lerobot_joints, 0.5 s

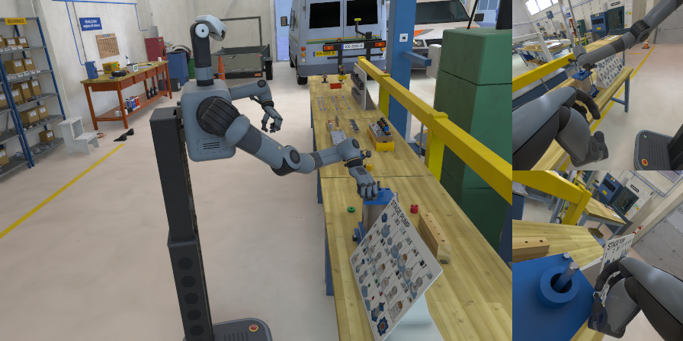R joints 47 -2 -39 45 -5 -103 121, 629 -108 223, 1 -7 -100, 15 -99 7, 8, tips 17 29 107, 25 62 109, 6 44 72, -13 41 64. L joints -33 68 33 119 118 -84 -33, 331 380 394, -33 -28 -90, -64 77 0, 10, tips 18 -28 108, 26 -65 109, 6 -44 74, -13 -40 67. Torso joints 914. Base. Camera 46 -1383 933, 11 92 -38, 99 -14 -7
{"right_j1.pos": 46.8, "right_j2.pos": -1.8, "right_j3.pos": -39.4, "right_j4.pos": 45.2, "right_j5.pos": -5.0, "right_j6.pos": -103.2, "right_j7.pos": 120.5, "right_grip.pos": 8, "right_thumb_x.pos": 16.9, "right_thumb_y.pos": 28.8, "right_thumb_z.pos": 106.8, "right_index_x.pos": 25.3, "right_index_y.pos": 61.8, "right_index_z.pos": 108.6, "right_middle_x.pos": 5.6, "right_middle_y.pos": 44.3, "right_middle_z.pos": 71.9, "right_ring_x.pos": -13.2, "right_ring_y.pos": 40.7, "right_ring_z.pos": 63.5, "left_j1.pos": -32.8, "left_j2.pos": 68.3, "left_j3.pos": 33.1, "left_j4.pos": 119.1, "left_j5.pos": 117.9, "left_j6.pos": -83.9, "left_j7.pos": -33.2, "left_grip.pos": 11, "left_thumb_x.pos": 17.7, "left_thumb_y.pos": -27.6, "left_thumb_z.pos": 108.0, "left_index_x.pos": 25.6, "left_index_y.pos": -64.9, "left_index_z.pos": 109.0, "left_middle_x.pos": 5.6, "left_middle_y.pos": -43.6, "left_middle_z.pos": 74.4, "left_ring_x.pos": -13.1, "left_ring_y.pos": -40.5, "left_ring_z.pos": 66.5, "t1.pos": 913.8, "forward.pos": 0.0, "left.pos": 0.0, "turn_left.pos": 0.0}

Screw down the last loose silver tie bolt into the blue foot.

{"right_j1.pos": 35.6, "right_j2.pos": 11.2, "right_j3.pos": -46.6, "right_j4.pos": 69.9, "right_j5.pos": -7.2, "right_j6.pos": -92.0, "right_j7.pos": 98.0, "right_grip.pos": 10, "right_thumb_x.pos": 16.9, "right_thumb_y.pos": 27.8, "right_thumb_z.pos": 107.9, "right_index_x.pos": 25.2, "right_index_y.pos": 64.3, "right_index_z.pos": 107.9, "right_middle_x.pos": 5.6, "right_middle_y.pos": 44.3, "right_middle_z.pos": 73.9, "right_ring_x.pos": -13.2, "right_ring_y.pos": 40.6, "right_ring_z.pos": 66.9, "left_j1.pos": -33.0, "left_j2.pos": 68.2, "left_j3.pos": 33.3, "left_j4.pos": 119.4, "left_j5.pos": 117.9, "left_j6.pos": -83.8, "left_j7.pos": -33.0, "left_grip.pos": 11, "left_thumb_x.pos": 18.0, "left_thumb_y.pos": -27.5, "left_thumb_z.pos": 108.0, "left_index_x.pos": 26.1, "left_index_y.pos": -65.0, "left_index_z.pos": 109.0, "left_middle_x.pos": 5.6, "left_middle_y.pos": -43.7, "left_middle_z.pos": 74.4, "left_ring_x.pos": -13.2, "left_ring_y.pos": -40.4, "left_ring_z.pos": 66.1, "t1.pos": 913.8, "forward.pos": 0.0, "left.pos": 0.0, "turn_left.pos": 0.0}
